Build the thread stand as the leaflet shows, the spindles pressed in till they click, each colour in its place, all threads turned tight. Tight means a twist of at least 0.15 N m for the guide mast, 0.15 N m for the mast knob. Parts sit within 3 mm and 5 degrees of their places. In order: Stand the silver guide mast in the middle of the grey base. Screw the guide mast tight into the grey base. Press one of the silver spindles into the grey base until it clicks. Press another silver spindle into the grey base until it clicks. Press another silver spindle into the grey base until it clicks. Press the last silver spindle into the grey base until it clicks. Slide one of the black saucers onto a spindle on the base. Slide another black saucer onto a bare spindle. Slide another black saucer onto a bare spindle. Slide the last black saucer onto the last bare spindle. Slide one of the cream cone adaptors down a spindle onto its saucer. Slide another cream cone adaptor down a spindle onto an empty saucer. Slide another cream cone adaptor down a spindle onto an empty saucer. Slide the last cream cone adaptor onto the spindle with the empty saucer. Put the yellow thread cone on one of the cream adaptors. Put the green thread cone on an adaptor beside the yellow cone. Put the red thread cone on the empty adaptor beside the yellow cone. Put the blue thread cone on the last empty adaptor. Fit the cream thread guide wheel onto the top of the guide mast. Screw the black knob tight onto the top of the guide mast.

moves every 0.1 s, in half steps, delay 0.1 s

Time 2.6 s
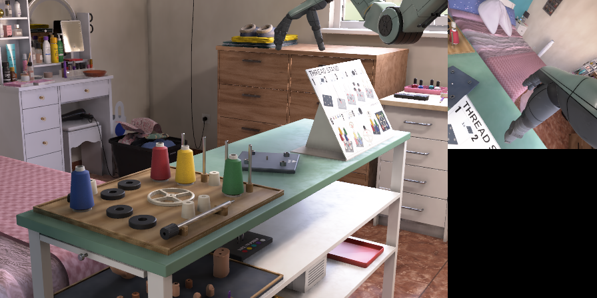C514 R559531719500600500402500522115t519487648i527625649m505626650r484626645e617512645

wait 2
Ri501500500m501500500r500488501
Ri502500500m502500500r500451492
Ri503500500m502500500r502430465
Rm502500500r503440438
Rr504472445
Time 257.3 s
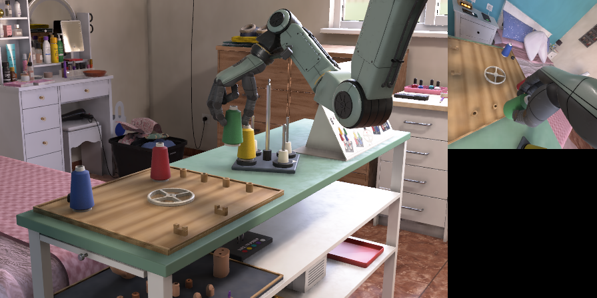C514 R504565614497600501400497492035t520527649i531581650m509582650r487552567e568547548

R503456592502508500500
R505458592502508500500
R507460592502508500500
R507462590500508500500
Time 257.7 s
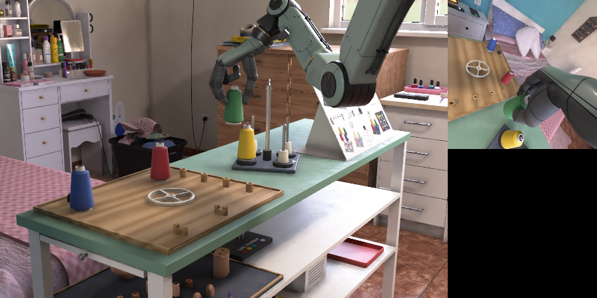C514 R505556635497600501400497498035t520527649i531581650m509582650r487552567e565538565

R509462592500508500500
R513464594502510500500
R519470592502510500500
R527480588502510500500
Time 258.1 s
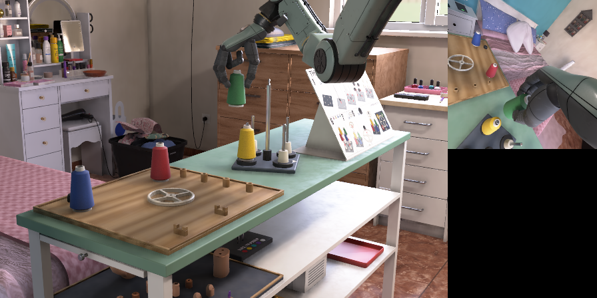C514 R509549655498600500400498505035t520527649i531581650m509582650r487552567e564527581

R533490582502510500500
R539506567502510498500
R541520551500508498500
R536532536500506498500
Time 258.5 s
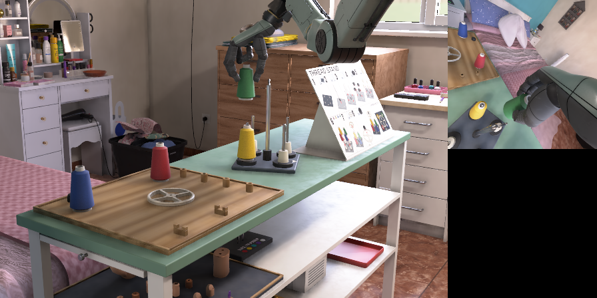C514 R516551668499600500401499511035t520527649i531581650m509582650r487552567e567518590

R526538522502504498500
R514538510
R504532502
R498518500
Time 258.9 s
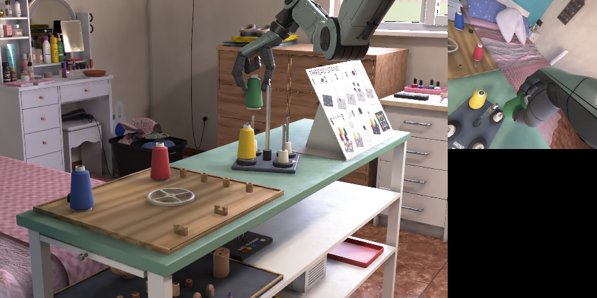C514 R520559672499600500401499513035t520527649i531581650m509582650r487552567e569519590

hold
R500500498
hold
hold
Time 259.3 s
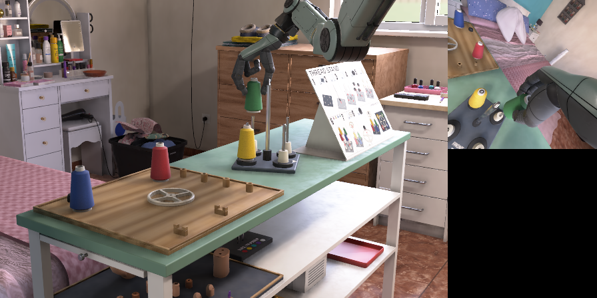C514 R520560671500600501401500513035t520527649i531581650m509582650r487552567e569519590

hold
R498502500
R498504498500500498500
R498506498
R498508498
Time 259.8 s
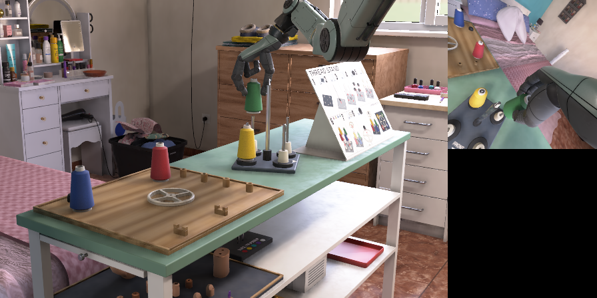C514 R520561671501600500401500513035t520527649i531581650m509582650r487552567e568519590

R498518498
R500530498
R500544500
R500554500
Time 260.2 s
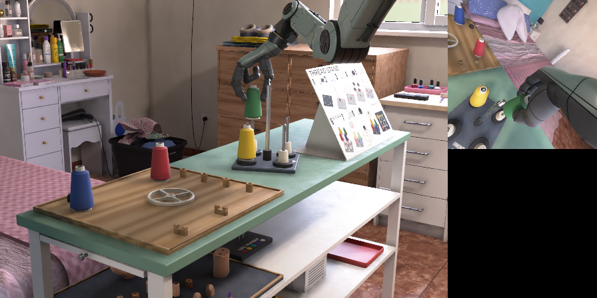C514 R520568671501600500401501513035t520527649i531581650m509582650r487552567e568520589

R500554500
R500548500
R500536500
R500528500
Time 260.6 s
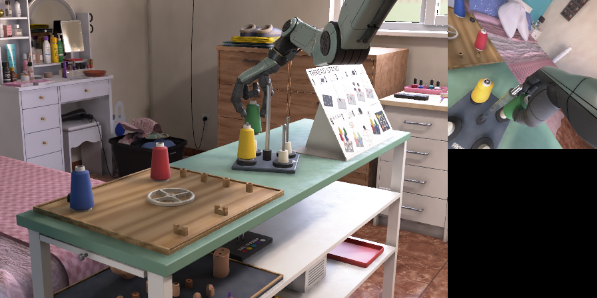C514 R520579671501600500401501513035t520527649i531581650m509582650r487552567e568521588

R500514500
hold
hold
hold
R500502498
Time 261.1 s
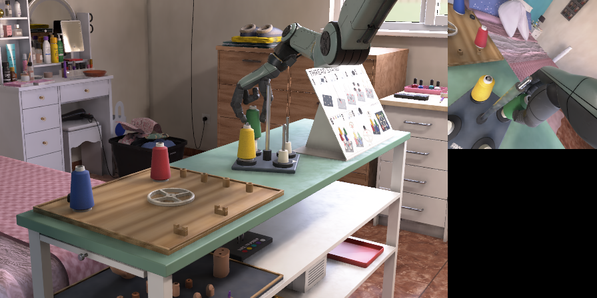C514 R520580671500600500401500513035t520527649i531581650m509582650r487552567e568521588

R500504498
R500504500
R500506500
R500512500
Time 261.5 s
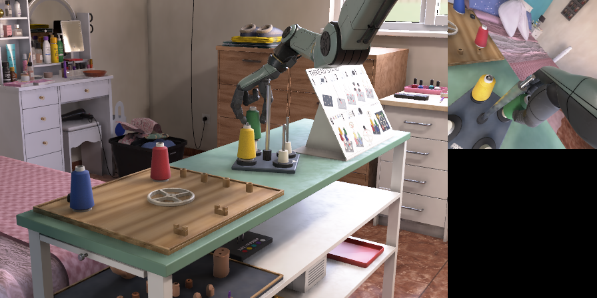C514 R520582671500600500401500513035t520527649i531581650m509582650r487552567e568521588

R500518498
R500522500
R500522500
R500518500
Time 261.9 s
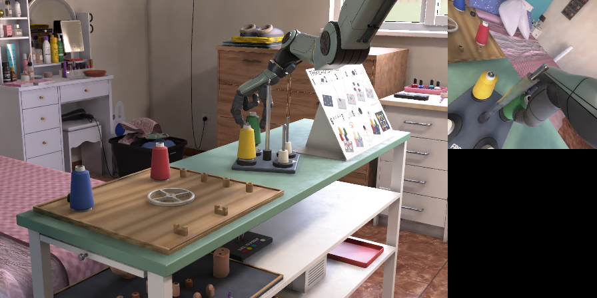C514 R520587671500600500401500513035t520527649i531581650m509582650r487552567e568520589

R500516500
hold
R500502500
hold
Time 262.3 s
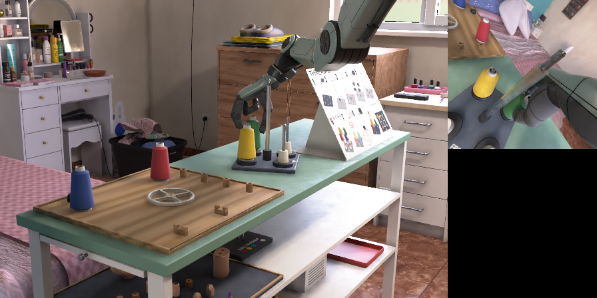C514 R520589671500600500401500513035t520527649i531581650m509582650r487552567e568520589

hold
R500500500t502510498i499494499m499495499
R500502500t500504500i500498500m500498500
Rt500499500i500501500m500501500
hold
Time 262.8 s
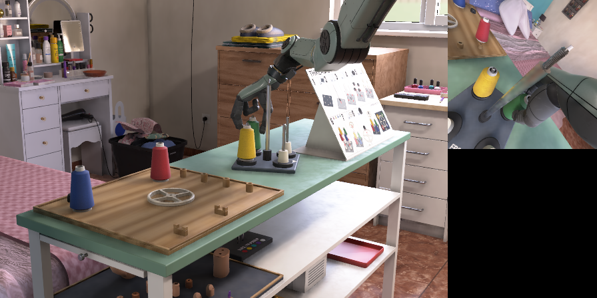C514 R520589671500600500401500513038t520525649i531582650m508583650r487552567e568520589

Ri500501500m500501500
Rt500499500i500501500m500501500
Rt500497500i500503500m500503500
Rt500493500i500508500m500507500r500499504
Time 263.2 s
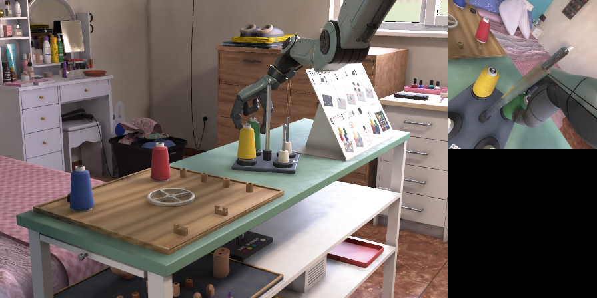C514 R520589671500600501401500513041t520524649i531583650m508584650r487552567e568520589

Rt500492500i500511500m500510500r500499506
Rm500508500r500499506
Rt500498500i499505500r500499506
Rr500499506
